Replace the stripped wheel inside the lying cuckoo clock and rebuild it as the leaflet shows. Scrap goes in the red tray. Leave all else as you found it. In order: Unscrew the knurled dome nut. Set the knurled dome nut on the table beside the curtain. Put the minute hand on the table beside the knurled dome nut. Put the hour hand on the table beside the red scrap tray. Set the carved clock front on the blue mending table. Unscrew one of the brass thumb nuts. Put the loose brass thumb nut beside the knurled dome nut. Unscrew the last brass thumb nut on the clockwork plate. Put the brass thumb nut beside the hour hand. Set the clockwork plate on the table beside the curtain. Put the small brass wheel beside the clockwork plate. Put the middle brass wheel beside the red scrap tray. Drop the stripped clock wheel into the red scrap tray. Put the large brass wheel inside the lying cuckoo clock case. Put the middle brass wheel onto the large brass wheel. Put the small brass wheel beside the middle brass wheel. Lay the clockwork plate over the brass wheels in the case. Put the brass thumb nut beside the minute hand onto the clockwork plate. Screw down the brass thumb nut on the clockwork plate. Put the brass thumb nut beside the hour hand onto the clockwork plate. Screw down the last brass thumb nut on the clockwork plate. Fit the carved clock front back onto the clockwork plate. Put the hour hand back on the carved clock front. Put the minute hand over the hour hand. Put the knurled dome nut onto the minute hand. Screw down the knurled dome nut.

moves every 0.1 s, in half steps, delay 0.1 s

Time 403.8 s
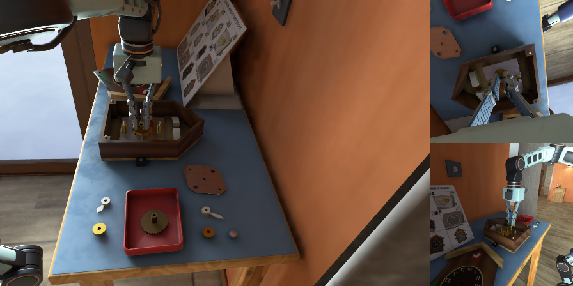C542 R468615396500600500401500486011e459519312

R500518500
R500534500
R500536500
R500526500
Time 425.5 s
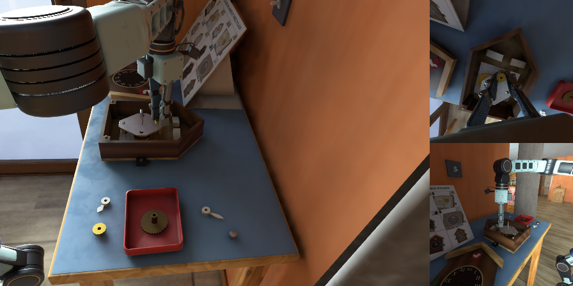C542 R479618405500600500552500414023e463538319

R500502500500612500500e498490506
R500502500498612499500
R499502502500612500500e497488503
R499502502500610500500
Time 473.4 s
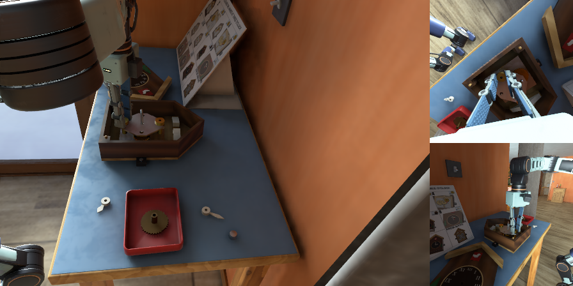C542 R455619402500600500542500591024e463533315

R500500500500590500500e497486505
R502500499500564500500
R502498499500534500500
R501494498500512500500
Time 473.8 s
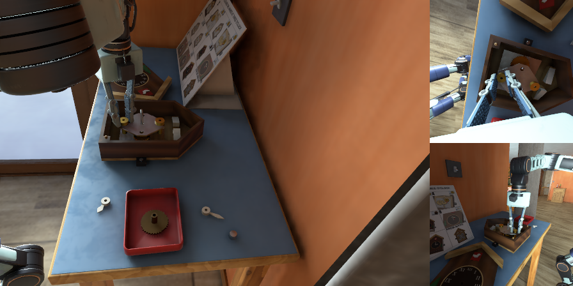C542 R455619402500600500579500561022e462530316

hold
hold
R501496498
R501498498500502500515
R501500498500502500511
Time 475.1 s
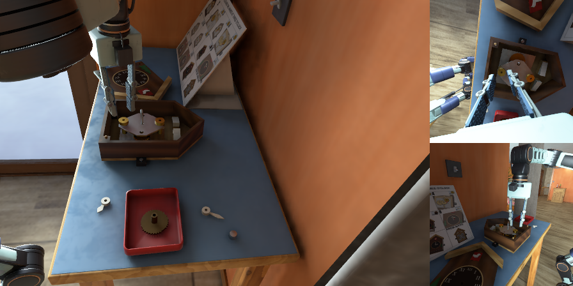C542 R455605402500600501580500560033e460524314

R495454542498468499503e493492542
R491476574498458501500e493510575
R487490596500454500505e488516594
R486500606500452500500e481522605
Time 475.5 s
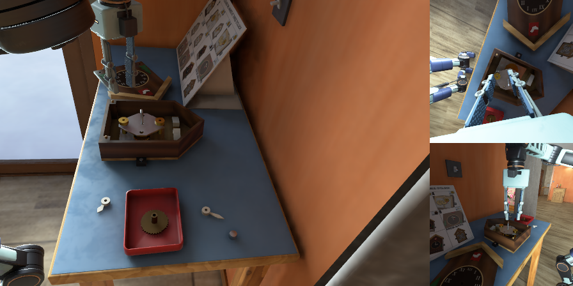C542 R454598417500600500559500580039e459525329

R486502606500452500500e473522602
R486514600502450499500e471528596
R489530588502448499500e470532581
R494556561502448499500e483544557
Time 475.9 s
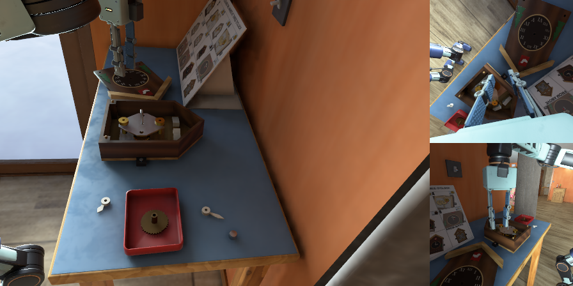C542 R451601438499600499525501597039e452531350

R498576532502454499500e497550528
R501576511502472499500
R501566504
R499548502
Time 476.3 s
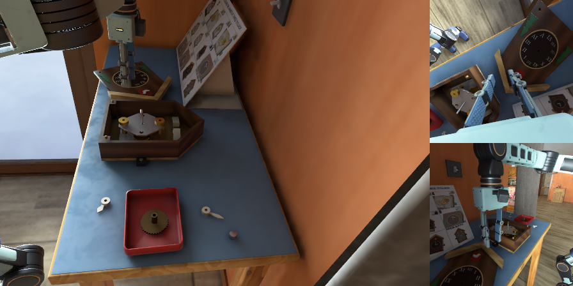C542 R451617442500600499503501600039e452540355

R500532500
R501518498
hold
hold
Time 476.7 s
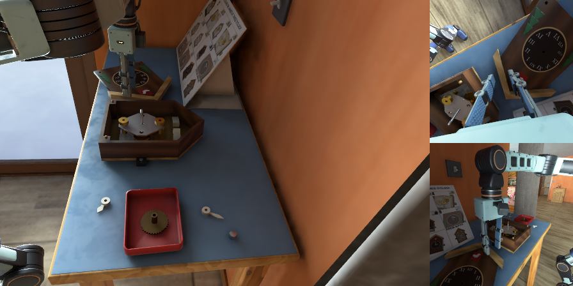C542 R450621442500600500503500600039e452542355

hold
hold
R500516500
R500532500500502500500e501522502
R499534502
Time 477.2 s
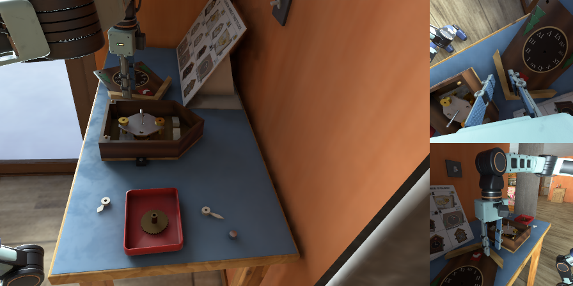C542 R451625442500600500504500600039e452544355

R499524502
R500514500
hold
hold
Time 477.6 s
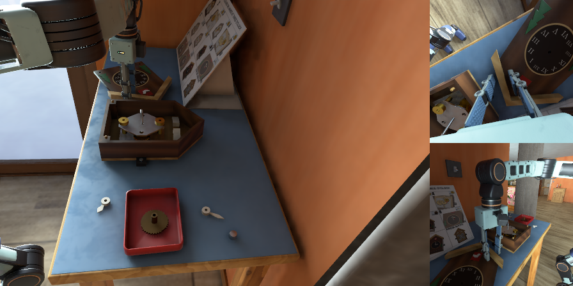C542 R450628443500600500504500600039e452546355

R500500500500500500461
hold
hold
hold
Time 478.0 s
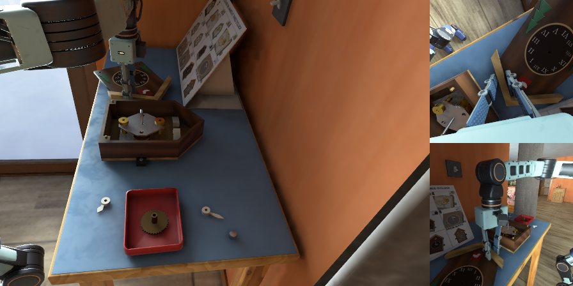C542 R450628442500600500504500600017e452546355

hold
hold
hold
hold
R500478500
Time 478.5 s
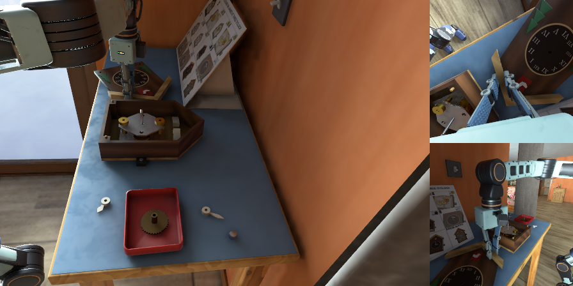C542 R450628442500600500504500600016e452546355

R500454500
R498432499e500466494
R500422500e500468494
R500418500
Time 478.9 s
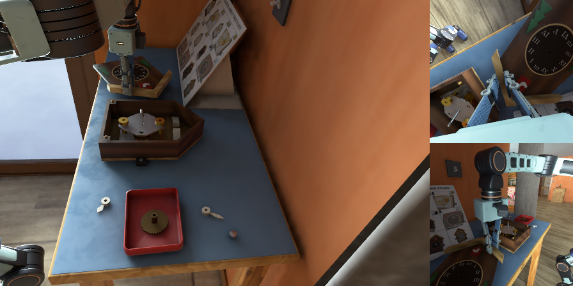C542 R450618442500600499504501600016e452540355

R501420498502498501500
R508426492502484501500
R520434480500470500500e504472478
R539454461500462500500e517486459
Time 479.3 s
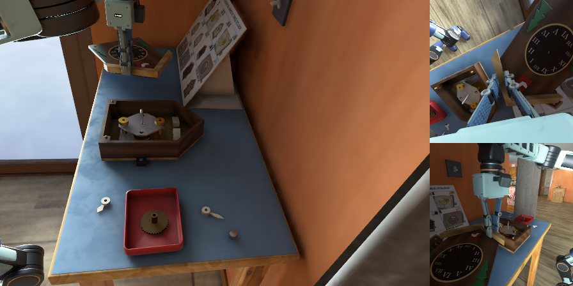C542 R452601441500600500495500600016e451532352

R557474443502460501500e528492439
R568488431502462501500e532500432
R568496429500462500500e529504431
R568500429500462500500e524502432
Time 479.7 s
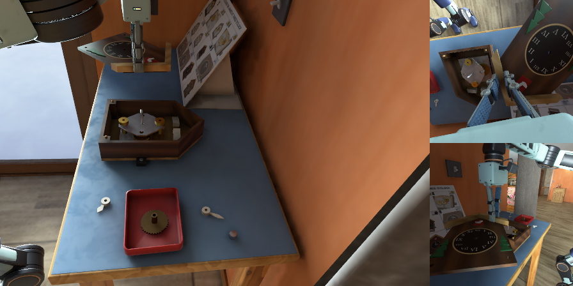C542 R464596428500600500466500594016e457531338

R568500429500462500500e521504435
R569500427500462500500e519506437
R571500428500462500500e515506442
R568498429500462500500e511504443
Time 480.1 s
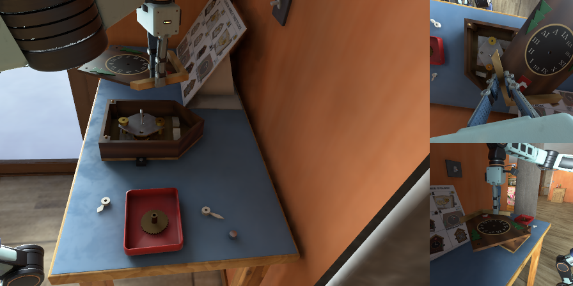C542 R479596412500600500439500580016e461532325

R568498431500462500500e509508444
R565500432502464501500e509510451
R557506441502470501500e506510454
R538518458500480500500
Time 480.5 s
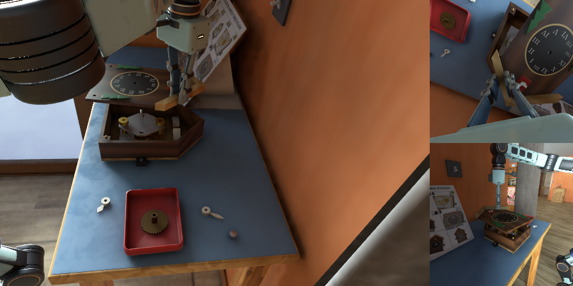C542 R494596397500600500420500559016e463534314

R520530478500488500500
R508532492
R502524499
R500512500
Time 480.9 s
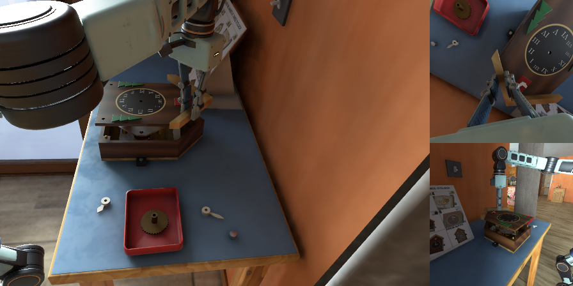C542 R498603393500600500415500553016e464537311

hold
hold
hold
hold
R500510500501498502500
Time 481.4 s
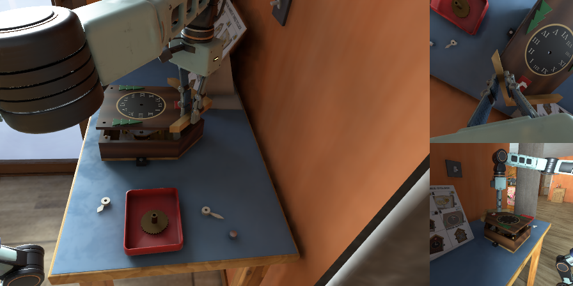C542 R498604393501600500415500553016e464537311

R499522502
R500528500e504518501
R500524500e503520497
R498514499
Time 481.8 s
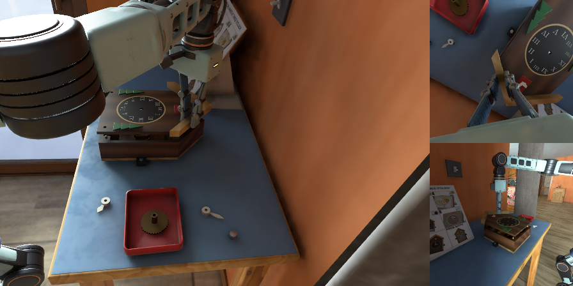C542 R498609393500600500415500552016e464540311

hold
R500498500
hold
hold
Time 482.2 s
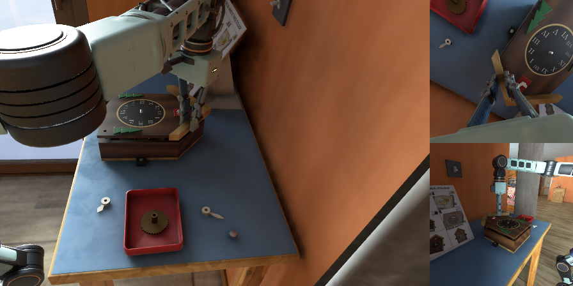C542 R498610393500600500415500552016e464541311

hold
R500504500
R500510500499498502500
R500510500
R500508500
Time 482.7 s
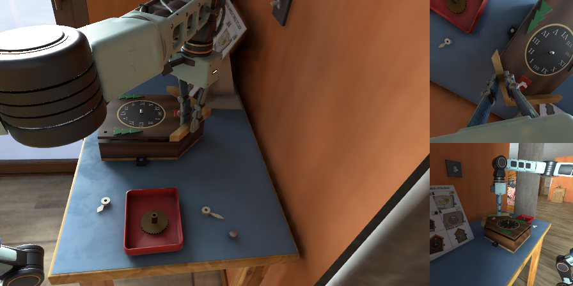C542 R498611393500600500414500551016e464542312

R502504501
hold
R501498498
R499498498
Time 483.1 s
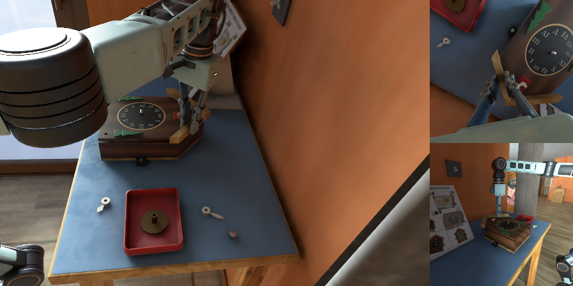C542 R498612393499600500414500551016e464542312

R498500499
R497500503
R501498502
R504498501
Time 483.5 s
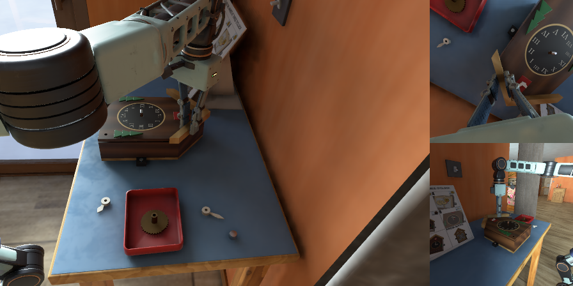C542 R498612393500600500414500552016e464542312

R502502499
R501508498
R500512500
R500512500
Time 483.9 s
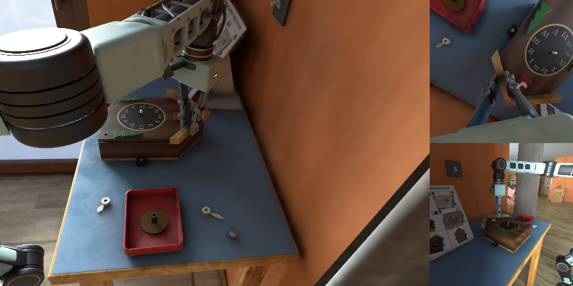C542 R498613393499600500414499552016e464542311

R500512500
R500512500500500500500
R500508500
R500504500
R500498500
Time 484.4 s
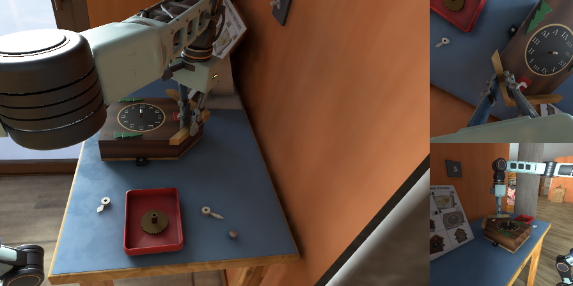C542 R498613393500600500414499552016e464542311

R500494500
Re501506502
hold
hold
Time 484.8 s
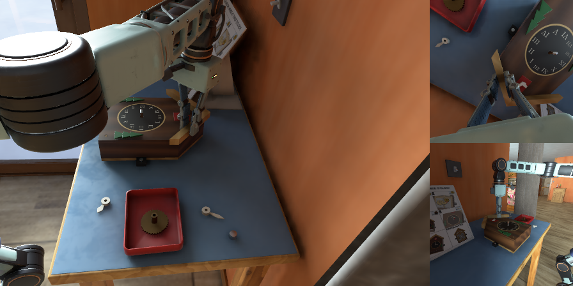C542 R498613393500600500414499552016e464543311

R500496500
R500500500498500499524
hold
hold
R498502499500500500500
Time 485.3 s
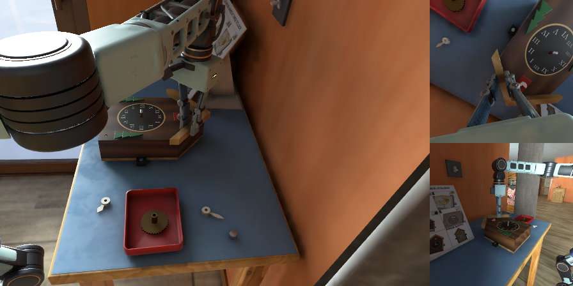C542 R498613393500600500414500552028e464543312

hold
hold
R500498500
R500486500
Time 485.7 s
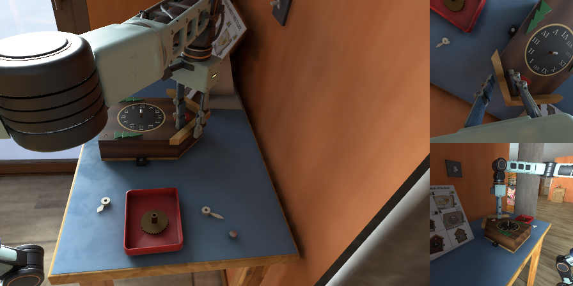C542 R498613393500600500414500552040e464543311

R500472500
R500456500
R499446498
R487450486500498500500e496478482
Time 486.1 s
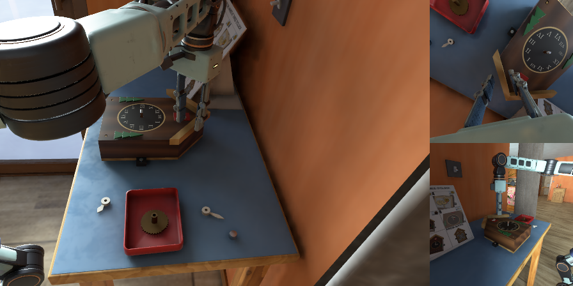C542 R498604393500600500414500552040e464537311

R471460468500496500497e497484458
R453476444500494500500e495482433
R438488428500494500496e491486415
R430498421499494502500e487496408
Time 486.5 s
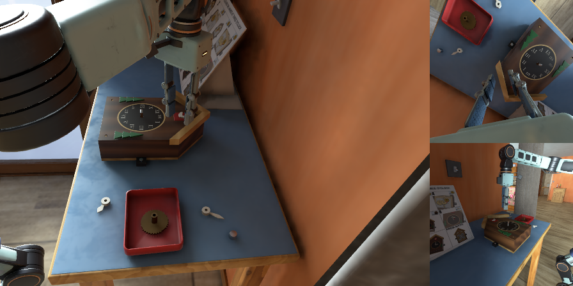C542 R488598382501600500412501548035e462534297

R428502421499494504500e482498411
R430502421499494504500e477498413
R428500419499494502496e472498416
R428502419499496502500e468498419
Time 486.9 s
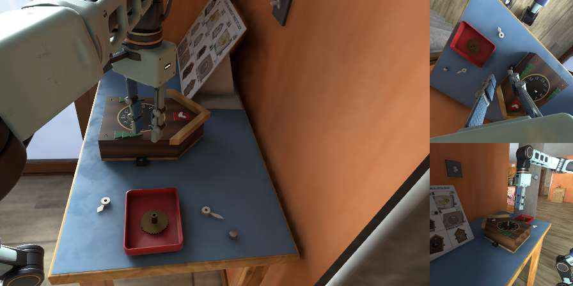C542 R473598365501600501410501544031e457533277

R430506421499494504500e465500422
R439524432497494503500e470512434
R450544445497494503500e476524448
R469568467499494504500e488536468
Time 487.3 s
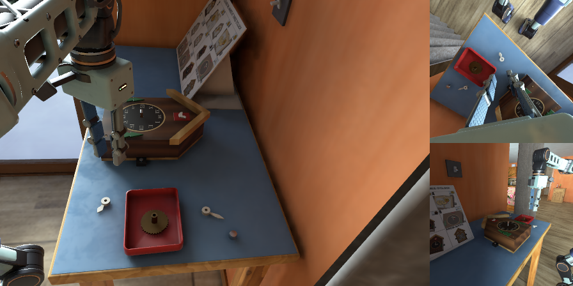C542 R459603350501600500409501540031e450535262

R486580484499494502500e498544483
R495570495
R500552500
R500538500
